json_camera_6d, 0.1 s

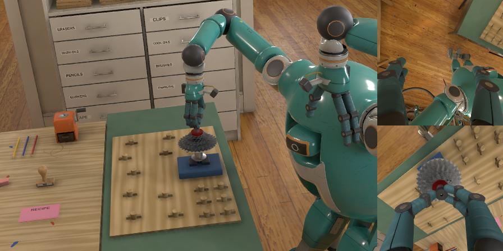R 27 -11 1923, 5 91 42, -43 40 -81, 13, tips 0 -15 144, 12 15 146, -12 15 146. L 314 -2 1277, 7 88 47, -42 -40 81, 126, tips 0 75 145, 12 -74 147, -12 -74 147. Base. Camera 1092, -7 -88 -47
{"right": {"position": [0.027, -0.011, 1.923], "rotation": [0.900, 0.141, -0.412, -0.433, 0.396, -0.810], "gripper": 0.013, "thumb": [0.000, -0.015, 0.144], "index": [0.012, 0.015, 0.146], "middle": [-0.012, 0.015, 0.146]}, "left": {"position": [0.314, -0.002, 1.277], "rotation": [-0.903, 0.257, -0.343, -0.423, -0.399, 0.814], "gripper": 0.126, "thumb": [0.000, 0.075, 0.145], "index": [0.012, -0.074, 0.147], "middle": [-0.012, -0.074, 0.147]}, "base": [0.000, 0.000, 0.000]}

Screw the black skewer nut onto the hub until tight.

{"right": {"position": [0.027, -0.011, 1.922], "rotation": [0.572, 0.346, -0.743, -0.820, 0.266, -0.507], "gripper": 0.000, "thumb": [0.000, 0.008, 0.133], "index": [0.012, -0.004, 0.138], "middle": [-0.012, -0.003, 0.138]}, "left": {"position": [0.314, -0.002, 1.277], "rotation": [-0.903, 0.258, -0.343, -0.423, -0.398, 0.814], "gripper": 0.126, "thumb": [0.000, 0.075, 0.145], "index": [0.012, -0.074, 0.147], "middle": [-0.012, -0.074, 0.147]}, "base": [0.000, 0.000, 0.000]}
